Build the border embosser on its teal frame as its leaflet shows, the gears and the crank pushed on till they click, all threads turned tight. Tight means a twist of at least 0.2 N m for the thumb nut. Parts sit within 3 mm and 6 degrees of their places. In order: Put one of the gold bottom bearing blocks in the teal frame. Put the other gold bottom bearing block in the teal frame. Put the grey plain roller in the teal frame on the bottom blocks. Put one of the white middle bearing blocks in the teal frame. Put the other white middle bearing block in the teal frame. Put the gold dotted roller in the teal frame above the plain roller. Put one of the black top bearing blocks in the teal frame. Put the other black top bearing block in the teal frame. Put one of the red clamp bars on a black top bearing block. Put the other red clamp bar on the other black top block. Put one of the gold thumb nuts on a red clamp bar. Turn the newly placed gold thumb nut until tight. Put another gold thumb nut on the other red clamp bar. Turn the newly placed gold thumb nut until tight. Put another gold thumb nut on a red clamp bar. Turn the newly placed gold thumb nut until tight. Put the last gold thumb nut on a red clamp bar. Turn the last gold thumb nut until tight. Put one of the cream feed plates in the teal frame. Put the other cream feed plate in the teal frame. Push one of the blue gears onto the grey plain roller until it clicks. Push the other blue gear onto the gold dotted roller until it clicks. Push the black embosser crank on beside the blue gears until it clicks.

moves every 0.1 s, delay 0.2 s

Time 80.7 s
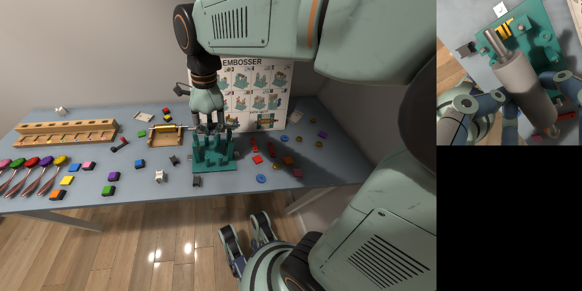C552 R495587330504599489583503556021t500495647i537523647m494504646e543507267

R500508500
hold
hold
hold
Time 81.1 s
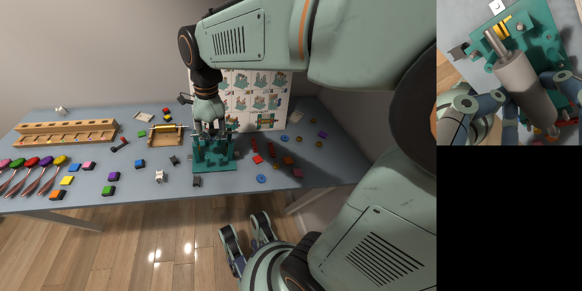C552 R495590330505599489583502556021t500495647i537523647m494504646e542507268

hold
R500508500
R499516499
R499520500
R499520500499500500500
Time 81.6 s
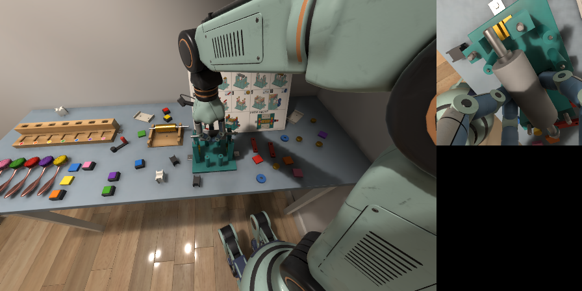C552 R495595329505599489583502556021t500495647i537523647m494504646e542507269

R499519499
R499517499
R500513499
R500510500
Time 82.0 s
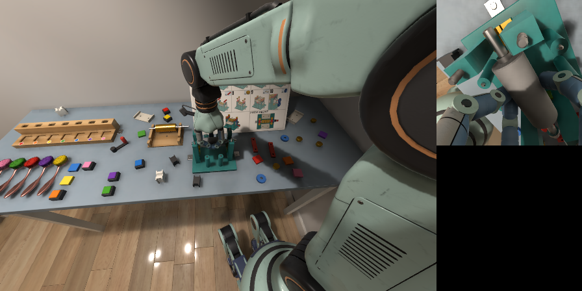C552 R494603329505599488583503556021t500495647i537523647m494504646e540508271

R500507500
R500505500
hold
hold
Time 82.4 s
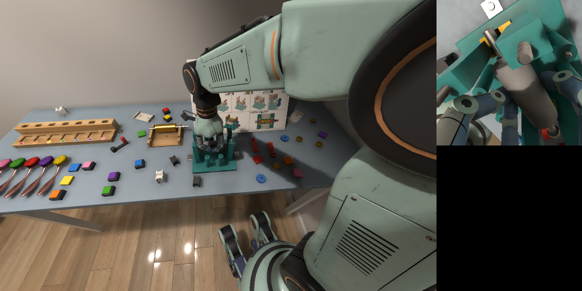C552 R494607329505599488583503556021t500495647i537523647m494504646e539509273

hold
R500500500501500499500
R501501500
R501502500
R501503500500501500500
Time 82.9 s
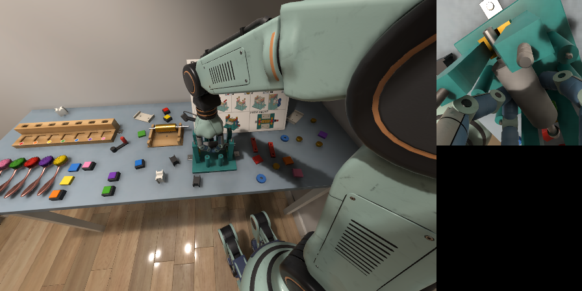C552 R494607329505599489583502556021t500495647i537523647m494504646e539509273

R500503500
R500503500
R500502500
R500502500
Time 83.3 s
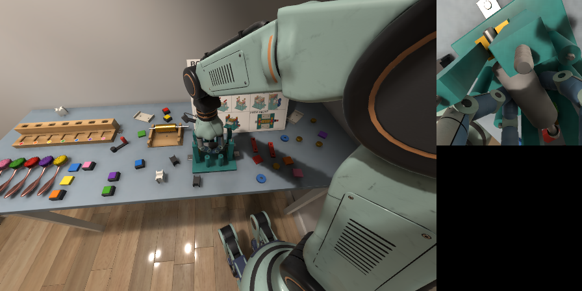C552 R495609329505599488584502555021t500495647i537523647m494504646e539509273

hold
hold
R500501500i483489495m514491490
Rt500500497i487492497m503497496
Rt500477501i497497499m481509501
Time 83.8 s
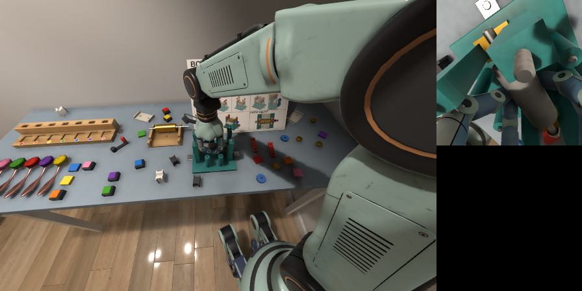C552 R495609329505599489584502555021t500495647i537522646m494505646e539509273

Rt500466501i503501500m467518501
Rt500461500i504502500m466521501
Rt500463499i505503501m475515500
Rt500460498i503502501m479516500
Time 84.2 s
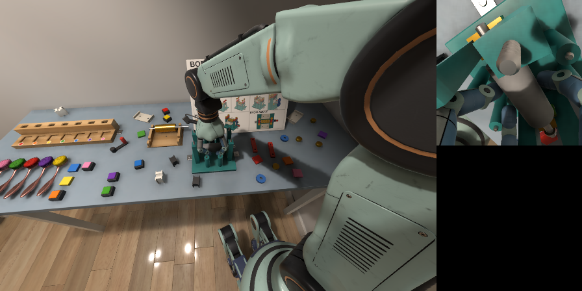C552 R496610329505599488583502555045t500480646i538522646m476511646e538509273

Rt500455497i501501500m476519499
Rt500457497m472522499
Rt500460497m470524499
Rm474520497
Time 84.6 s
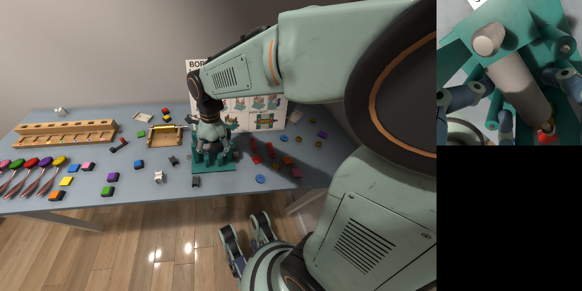C552 R496610330504599491584502555064t500464645i541524647m468517646e539509272

Rt500492500m496505500
Rt500512503m509494502
R501500499499500499500t500517504m513490503
R500500500t500516503
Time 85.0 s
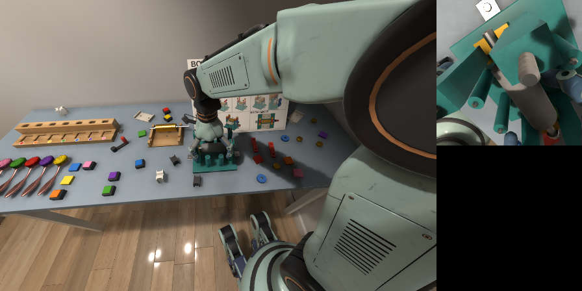C552 R495609329505599489583502555097t500438644i541524647m449532645e539509273

Rt500512501m506496500
Rt500500501i495497500m505497500
Rt500502500i488493498m511493499
Rt500507499i482489496m518489497
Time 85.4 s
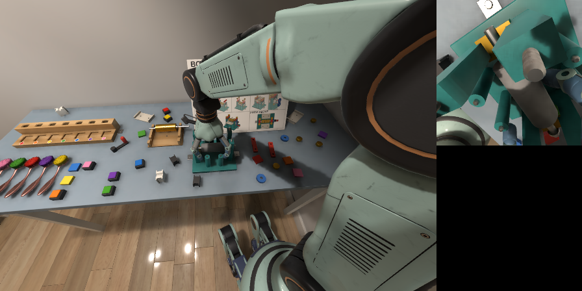C552 R495609329506599489583501556081t500451647i540523647m456526647e539509273

hold
R500499501t500511499i482490496m515488497
R500491500t500507499i486492497m504493499
R500480500t500503500i489493498m497498501
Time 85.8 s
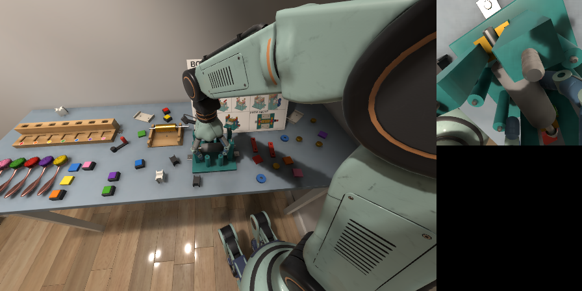C552 R495609329506599490582501557064t500456646i536522646m473520644e539509273

R500468500t500498500i492495499m492502502
R500458500t500493501i508505501m486508502
R500449500499500500500t500493501
R497445498499496501500i511506501
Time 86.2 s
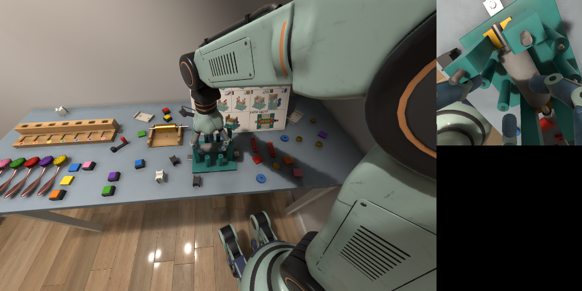C552 R495593329506599489583501556067t500455646i533519646m465520646e541507269

R489453495499484503500t500499500
R480465491499470504500
R475478489499462505500t500501500
R473490489499460506500
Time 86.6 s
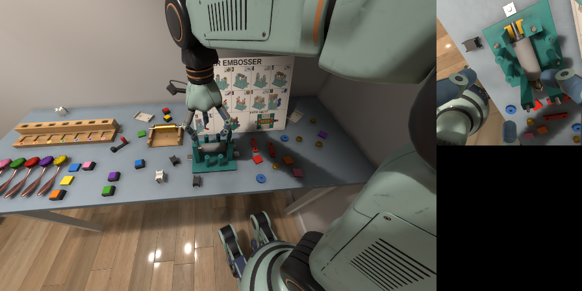C552 R490576327504599490567504574078t500452647i541523646m460524646e543506266

R473497489500459506500
R473499489500459506500
R474500489500460506500
R474500489501459506500
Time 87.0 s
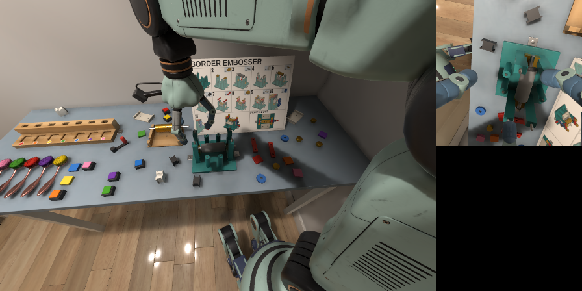C552 R478573322502600492511507599078t500453647i541523646m460524646e541507268

R473500489502459506500
R473500489502459506500
R473500489502459505500
R474500489503460505500
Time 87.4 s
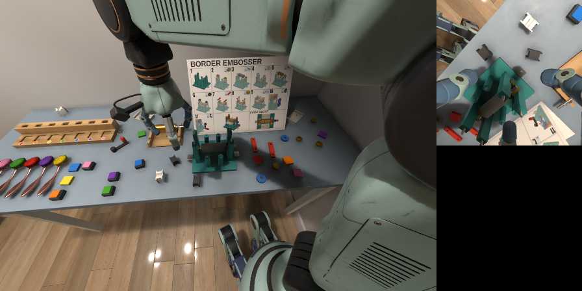C552 R466573317497600495451503587078t500453647i541523646m460524646e538508269

R474501489503460505500
R473501489503459504500
R473504489504459504500
R474509489504461504500
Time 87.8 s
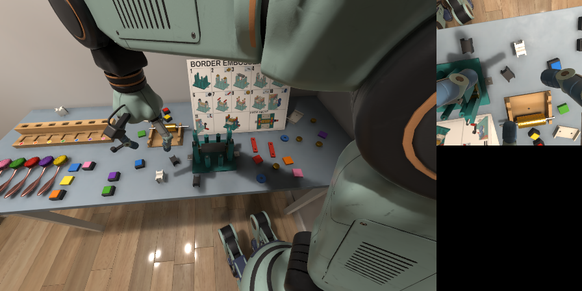C552 R453574312493600497406495535078t500453647i541523646m460524646e534509270

R477522490504464504500
R480537492504469503500
R488547496502482502500
R495548499501494501500
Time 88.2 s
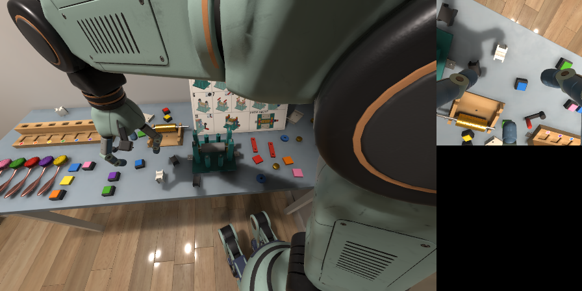C552 R443586308490599498402490485078t500453647i541523646m460524646e528511272

R500541500
R500533500
R500524500
R500517500
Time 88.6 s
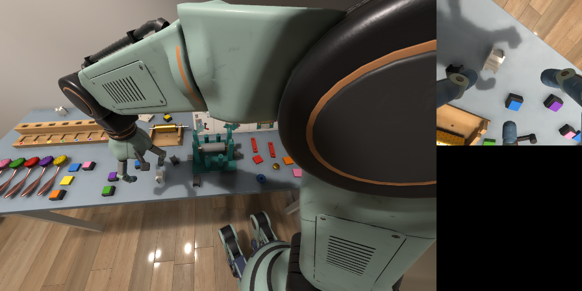C552 R443603308490599499402490483078t500453647i541523646m460524646e525512274

R501509500
hold
hold
hold
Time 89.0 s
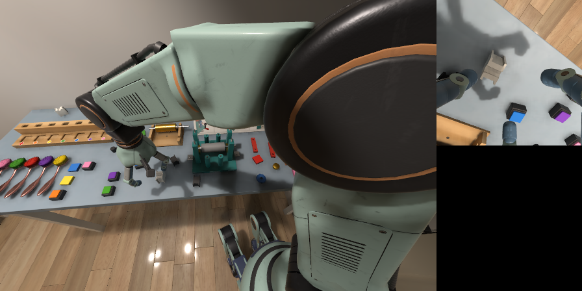C552 R443606308489599499402489484078t500453647i541523646m460524646e524513274

hold
R500508500
R500517500500499500500
R501523500499499500500
R501525500499499500500
R501522500
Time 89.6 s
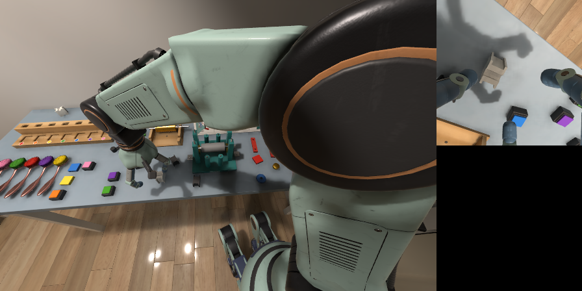C552 R443611308490599498402490483078t500453647i541523646m460524646e522514275

R501519500
R501514500
R500510500
R499508500
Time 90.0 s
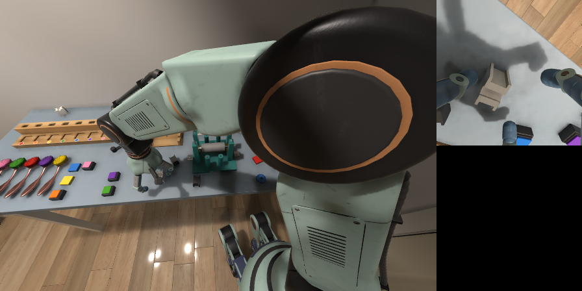C552 R444621308490599498402489482078t500453647i541523646m460524646e520516277

R500506500
hold
R499506500t500505500i496498500m504497500
hold
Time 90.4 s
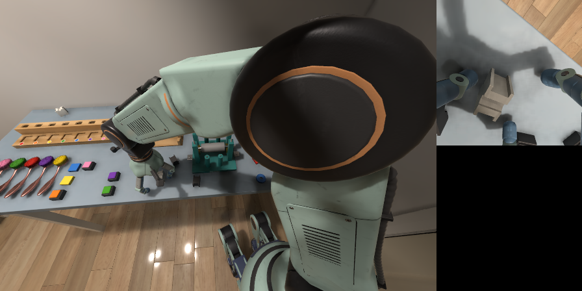C552 R443622308491600498402490482077t500454646i541523646m460524646e518516278

Rt500505501i496498500
Ri496498500m504498500
Ri496498500m504498500
Rt500505500i496498500m504498500
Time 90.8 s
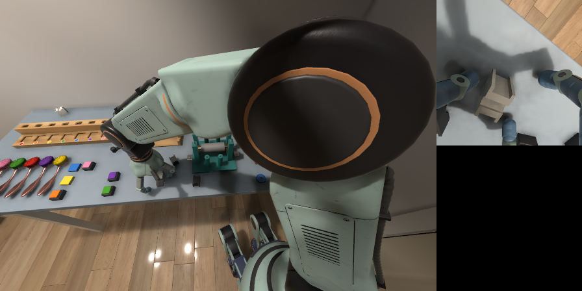C552 R444622308491600498402491482070t500455646i537521646m463521646e518516278

Rt500500501i496498500m504498500
Rt500500501i496497500m504498500
Rt500500501i496497500m504498500
Ri496497500m504498500
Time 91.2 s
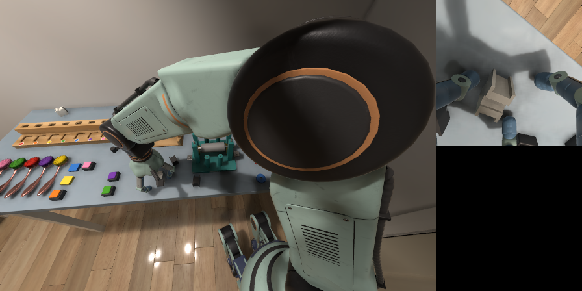C552 R444622308492600498402491482064t500455647i532519647m468519646e518516278

Ri496498500m504498500
Ri496498500m504498500
Ri496498500m504498500
Ri496498500m503498500
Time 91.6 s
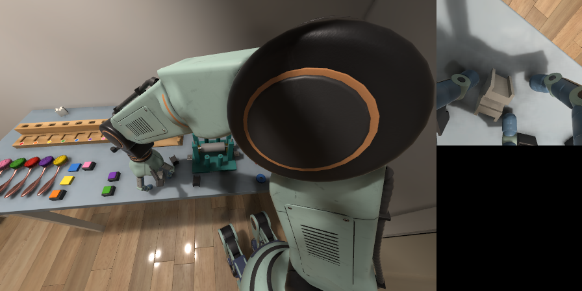C552 R443622308492600498402491482058t500455647i528516646m472517646e518516278

Ri496498500m503498500
Ri496498500m503498500
Ri496498500m503498500
Ri496498500m503498500
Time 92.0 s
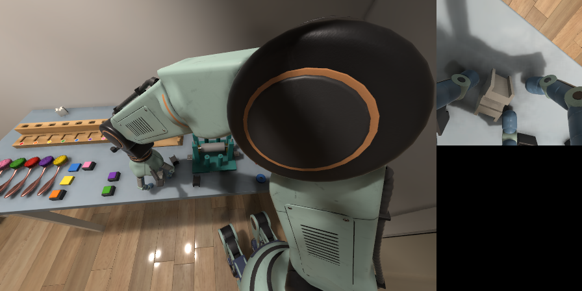C552 R443622308492600498402491482051t500455647i524514646m476514646e518516278

Ri496498500m503498500
Ri496498500m503498500
Ri496497500m501499500
Ri496497500m499501500
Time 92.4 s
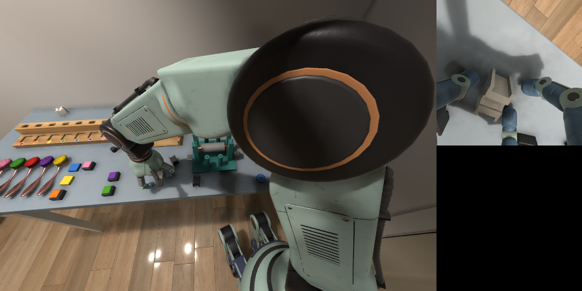C552 R443622308492600498402491482045t500455647i519511647m480512646e518516278

Ri496497500
Ri496498500
Ri495498500
Ri495498500m499500500
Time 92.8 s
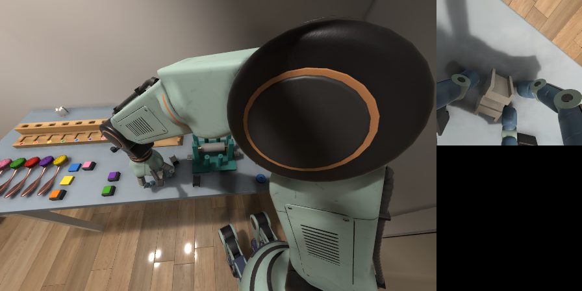C552 R443622308492600498402491482042t500455647i515508647m479513646e518516278

Ri495497500
Ri495497500
Ri495497500
Ri495497500
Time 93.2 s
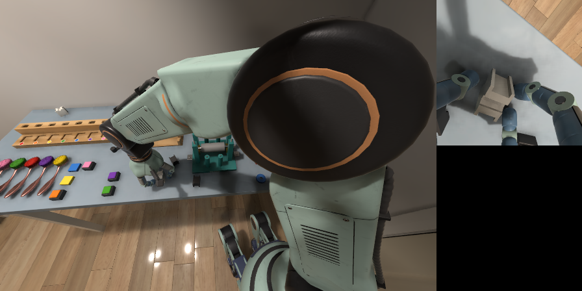C552 R443622308492600498402491482039t500455647i510506647m478513646e518516278

Rt500502500i498499499m501499500
Rt500505499i496498497m504497498
hold
Rm504498499
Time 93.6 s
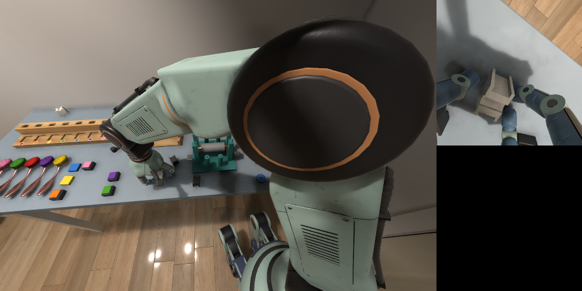C552 R443622308492600498402491482035t500455646i505503646m478512646e518516278

Rt500504500
R498505499
hold
hold
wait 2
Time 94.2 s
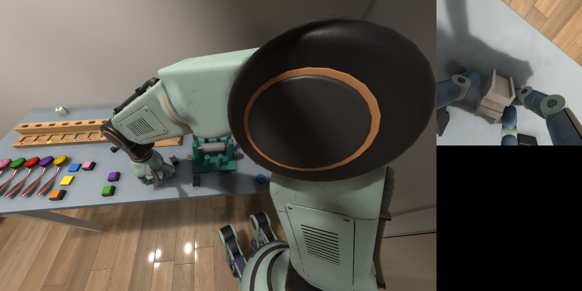C552 R444622308491600498402491482029t500456646i503502644m483510645e518516277

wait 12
R498506499
hold
R498505499
R498504499
hold
R498503499
R498502499500500501500
R498495500500500496500
R498487500501500492500t500503500i499499500
R500488500501500494500m501499500
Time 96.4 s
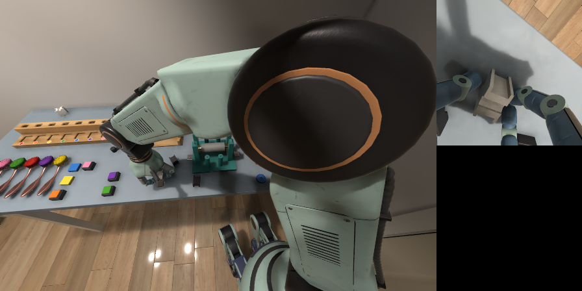C552 R443620308496600499402496482027t500459646i503502644m483510645e518517277

R502494500t500503501i501500503m501499502
Rt500503501i501501502
R501500500t500504501m502499501
Rt500505500m504498500
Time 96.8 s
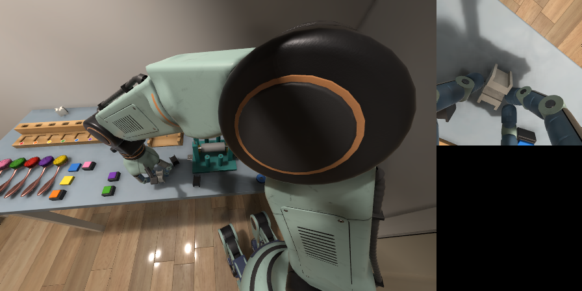C552 R444618308499600499402499482025t500462646i503502646m483509647e517517277

Rt500505500m505497500
Rt500505500
Rt500499500m505497500
Rt500499500m505497500
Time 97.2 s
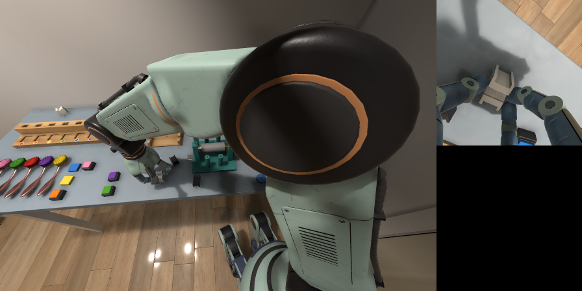C552 R444618308499600499402499482019t500467647i503503647m488507647e517517277

Rm505497500
Ri500499500m506497499
Rt500501500
Rt500505499i495497497m506497496
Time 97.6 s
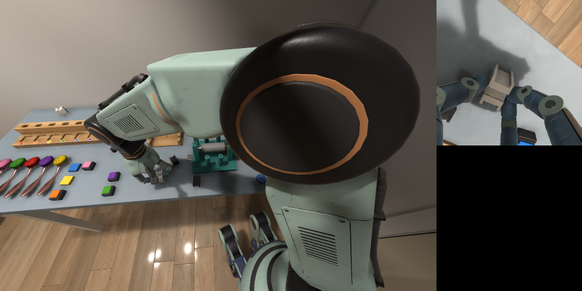C552 R444618308499600499402499482017t500465647i505502647m492504648e517517277

hold
Ri494497497
Rt500506498i492497496m507497496
R500499500t500507498i490495495m509495495
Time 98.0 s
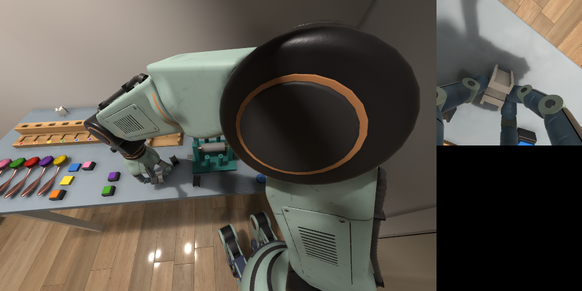C552 R444618308499600499402499482016t500466647i505502647m492504647e517517277

R500498500t500507498
R500497500
R500494500t500507498i491495494
R500487500
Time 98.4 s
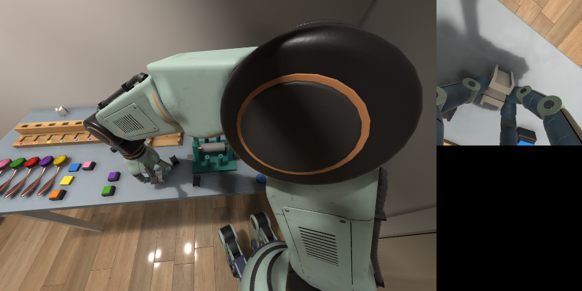C552 R444617308499600499402499482014t500467646i503502647m492503647e517517277

R500479500
R500470500
R501464500
R501455500
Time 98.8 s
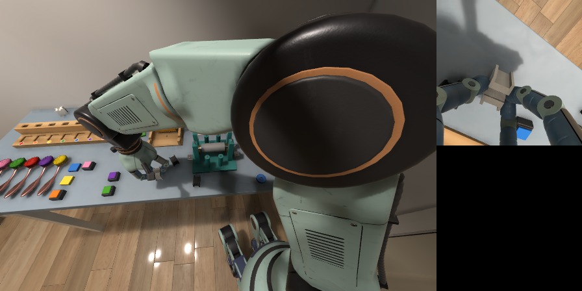C552 R444608308499600499402499482014t500467646i503502646m492503647e520515275

R501449500500500499500
R502446501
R505449503
R518457508500502500500
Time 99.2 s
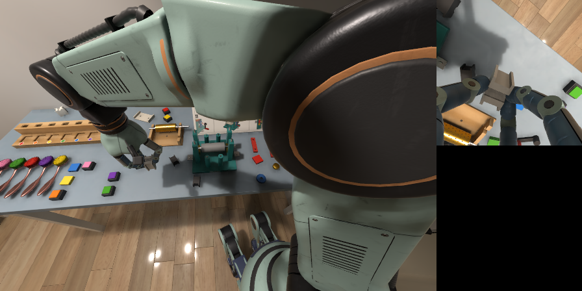C552 R445584308500600500402500482014t500467646i503502646m492503647e524512273

R533469514500503500500
R543483519500504500500
R547494521499505500500
R549499522499505500500
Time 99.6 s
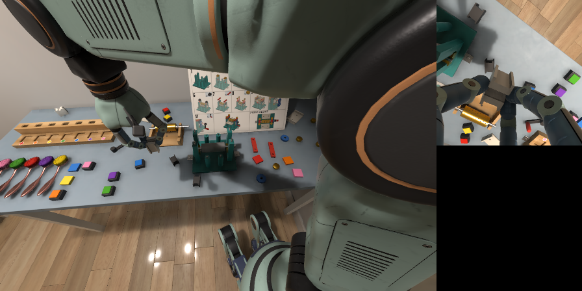C552 R459573315499600499401499487014t500467646i503502646m492503647e533509270

R550500523500504499500
R550500522500504499500
R549501522500504499500
R550501522500505499500
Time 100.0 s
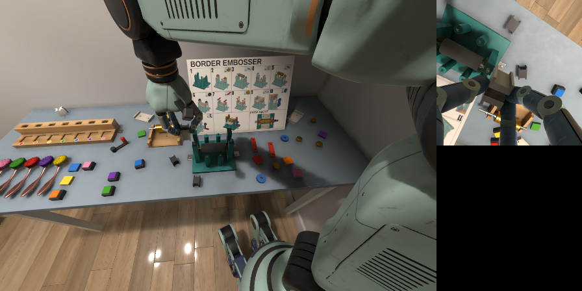C552 R478572323498600498400498492014t500467646i503502646m492503647e544506265

R549502522500505499500
R545507520500504499500
R538515518500503499500
R525521512500502499500
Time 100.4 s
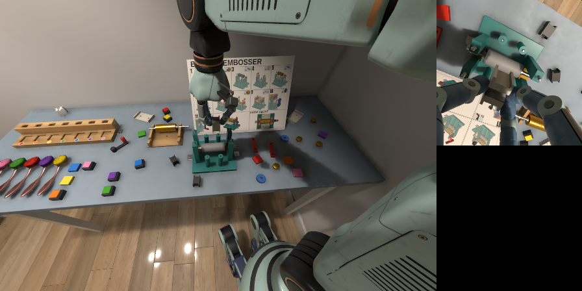C552 R501574333498600498400498500014t500467646i503502646m492503647e548505260

R512523506
R503520502
R501516501
R500509500
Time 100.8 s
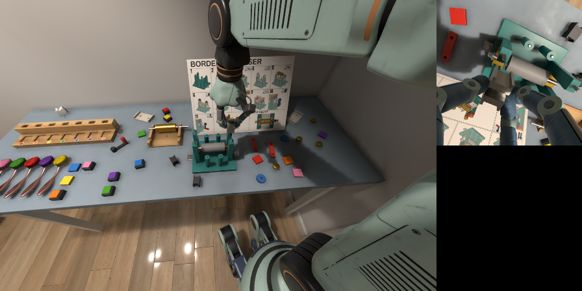C552 R507583336499600498400499501014t500467646i503502646m492503647e547505261

hold
R500500500
hold
hold
R501502500501499500500
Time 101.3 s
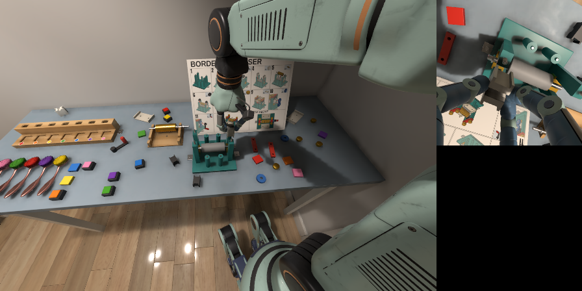C552 R507585336499600498400499501014t500467646i503502646m492503647e547505261

R501504500501497501500
R501504499501496501500
R501503500
R501501500500499500500
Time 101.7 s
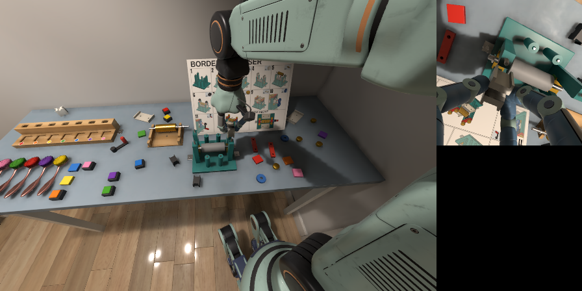C552 R507586336498600499400498498014t500467646i503502646m492503647e547505260

hold
hold
R500501500
R500502500
R500503500
